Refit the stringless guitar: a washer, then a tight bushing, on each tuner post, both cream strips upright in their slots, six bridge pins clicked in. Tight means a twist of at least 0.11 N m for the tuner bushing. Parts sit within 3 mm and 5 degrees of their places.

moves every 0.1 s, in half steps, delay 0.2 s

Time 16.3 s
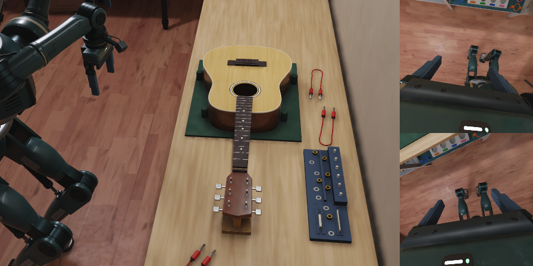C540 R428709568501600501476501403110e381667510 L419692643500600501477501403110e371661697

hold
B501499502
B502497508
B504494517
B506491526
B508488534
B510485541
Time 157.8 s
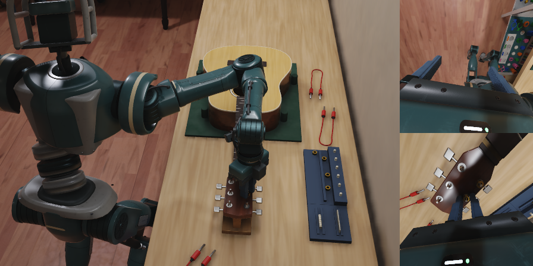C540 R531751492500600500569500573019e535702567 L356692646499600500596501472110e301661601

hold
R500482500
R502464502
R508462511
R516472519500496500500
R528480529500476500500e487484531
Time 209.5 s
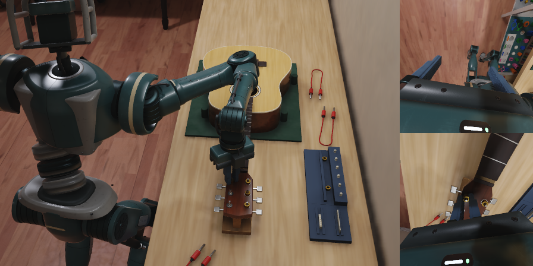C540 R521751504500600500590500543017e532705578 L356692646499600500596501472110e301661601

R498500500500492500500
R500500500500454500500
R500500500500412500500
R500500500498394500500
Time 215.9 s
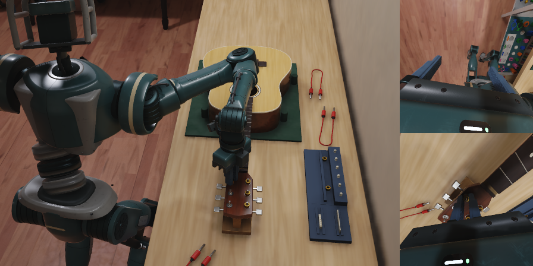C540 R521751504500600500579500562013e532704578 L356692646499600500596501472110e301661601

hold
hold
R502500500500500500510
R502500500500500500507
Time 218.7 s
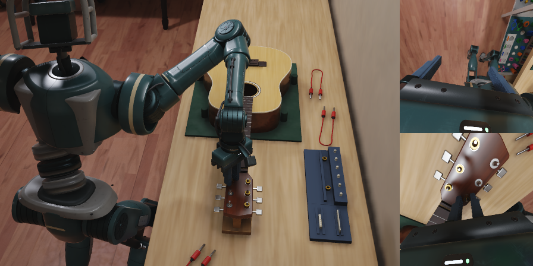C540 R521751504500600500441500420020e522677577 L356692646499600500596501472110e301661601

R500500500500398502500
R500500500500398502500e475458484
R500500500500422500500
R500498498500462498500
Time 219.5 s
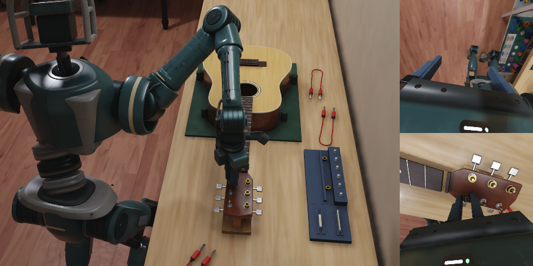C540 R521751504500600500539500408020e516666573 L356692646499600500596501472110e301661601

R500500500
hold
hold
hold
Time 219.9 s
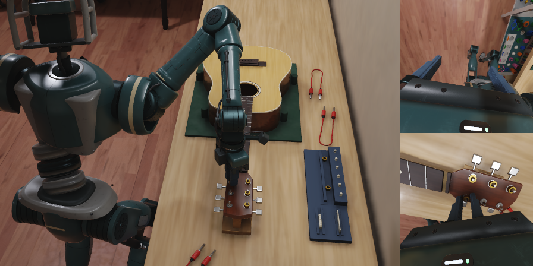C540 R521751504500600500539500408014e516666573 L356692646499600500596501472110e301661601

hold
hold
R500500500500544500500
R500500500500586500500
R500500500500602500500
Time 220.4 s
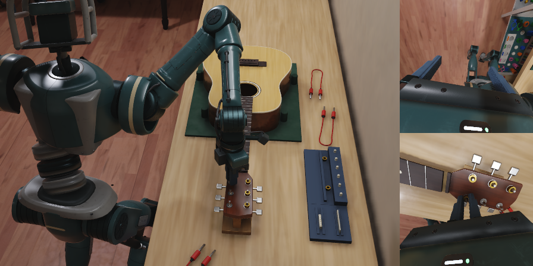C540 R521751504500600500526500403013e517668574 L356692646499600500596501472110e301661601

R500500500500602500500
R500500500500602500500
R500500500500604500500
R500500500500604500500
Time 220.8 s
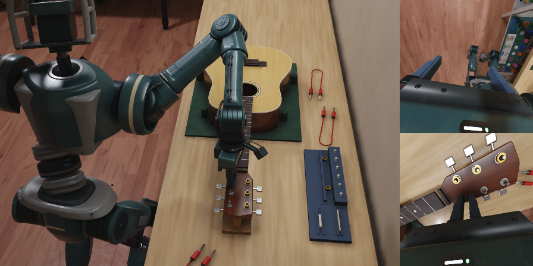C540 R521751504500600500452500413013e522677577 L356692646499600500596501472110e301661601

R500500500500602500500
R502500500500604500500
R502500500500604500500
R502500500500602500500
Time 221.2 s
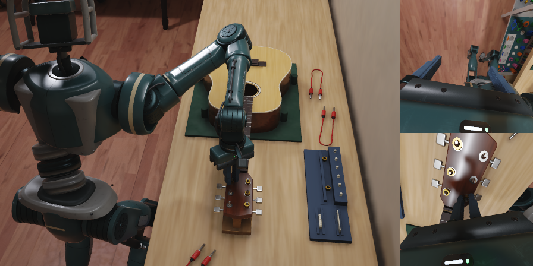C540 R521751504500600500404500473013e526685579 L356692646499600500596501472110e301661601

R502500500500602500500
R502500500500604498500
R502500500500604498500
R502500500500602498500
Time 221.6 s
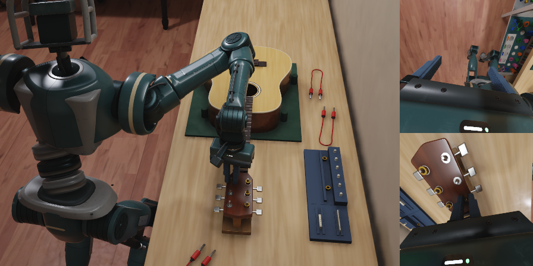C540 R521751504500600500413500549013e529692579 L356692646499600500596501472110e301661601

R502500500500602498500
R502500500500604498500
R502500500500598498500
R502500500500562500500
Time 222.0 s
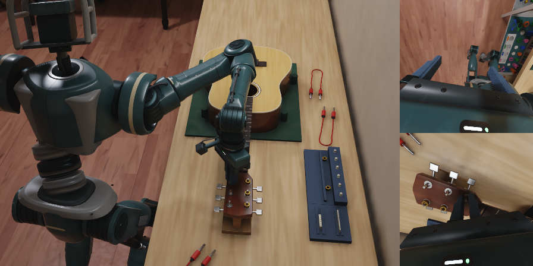C540 R521751504500600500471500596013e530697579 L356692646499600500596501472110e301661601

R500500500500524500500
hold
hold
R500500500500500500510
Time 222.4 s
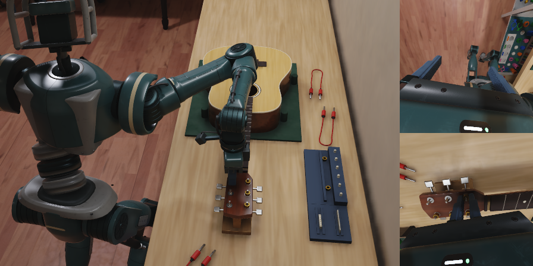C540 R521751504500600500499500600013e531699579 L356692646499600500596501472110e301661601

R500500500500500500506
hold
hold
hold
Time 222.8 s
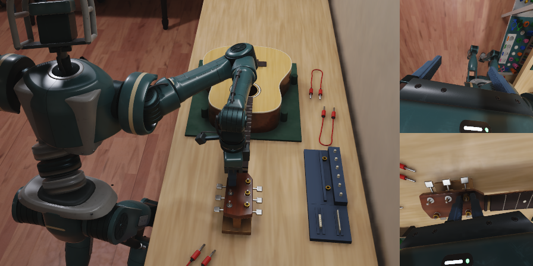C540 R521751504500600500499500600019e531699579 L356692646499600500596501472110e301661601

hold
R498482500
R500464500
R511458502
R523462504500496500500
R542472506500476500500
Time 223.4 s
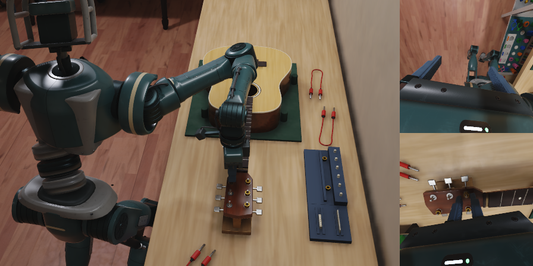C540 R522745504500600500499500600019e531698579 L356692646499600500596501472110e301661601

R559480509500452500500
R567492510500436500500
R569502510500426500500
R569508512500420500500e491478504
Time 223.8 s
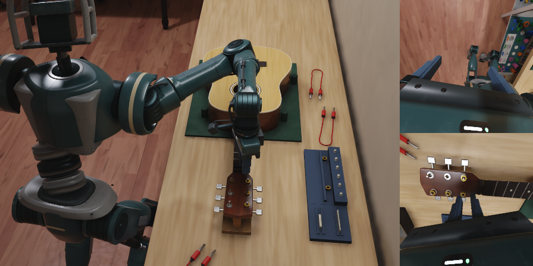C540 R533740506500600500468500595019e529696581 L356692646499600500596501472110e301661601

R567512512500420500500e492478501
R567514512500420500500
R567518510500420500500
R567520510500422500500
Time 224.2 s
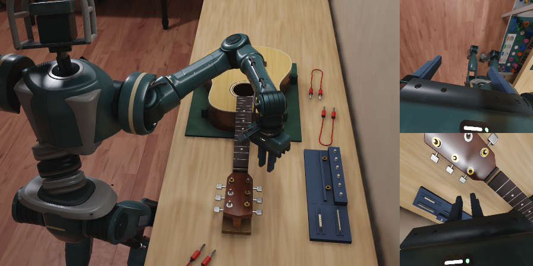C540 R548743508500600500419500559019e528692581 L356692646499600500596501472110e301661601

R567522510500422500500
R565524510500420498500
R565524510500420498500
R565526510500420500500e508496476
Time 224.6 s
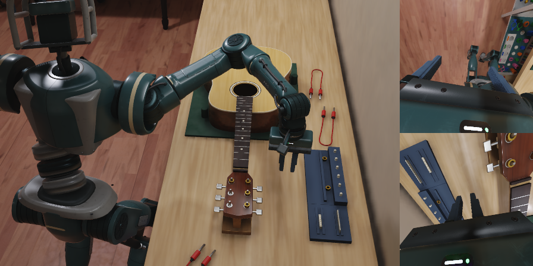C540 R563748511500600500400500503019e529691578 L356692646499600500596501472110e301661601

R565528510500420500500
R563528511500420500500
R563530509500422500500
R561532509500422500500
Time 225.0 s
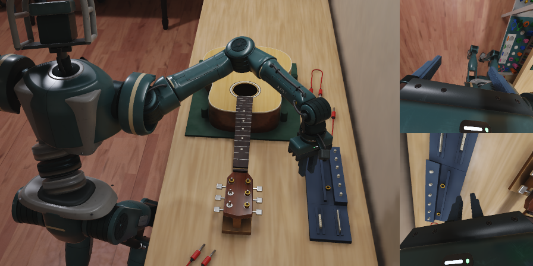C540 R577753513499600500417499445019e531692572 L356692646499600500596501472110e301661601

R556532508502422498500e512510467
R546530508502426498500e511508470
R536526506500434500500e509510474
R525522503500450500500e507508480
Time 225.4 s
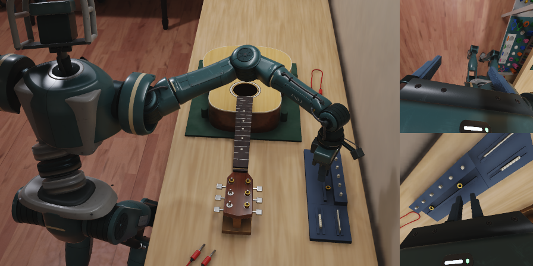C540 R589760515500600500461500408019e534695565 L356692646499600500596501472110e301661601

R515516503500466500500
R506508501500482498500
hold
hold
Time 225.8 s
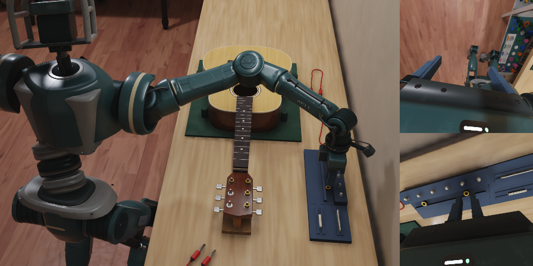C540 R593764515500600500489500401019e535696562 L356692646499600500596501472110e301661601

R502500500500500500500
hold
R500500500
hold
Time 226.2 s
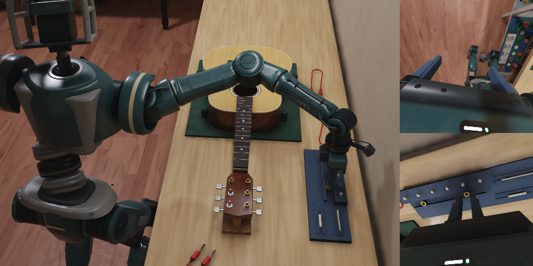C540 R593764515500600500489500401019e535696562 L356692646499600500596501472110e301661601

R498508500
R498516500
R500518500
R500516500
R500512500
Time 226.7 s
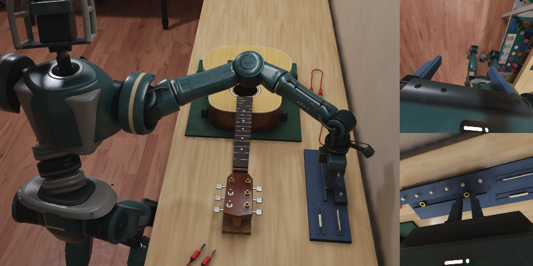C540 R593766516500600500489500401019e536697562 L356692646499600500596501472110e301661601

R502508500
R504508499
R504508499
R502508500
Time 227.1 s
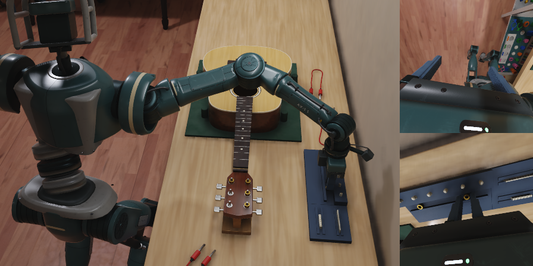C540 R593769515500600500489500401019e536698561 L356692646499600500596501472110e301661601

R500510500
R500510500
R500508500
R500504500
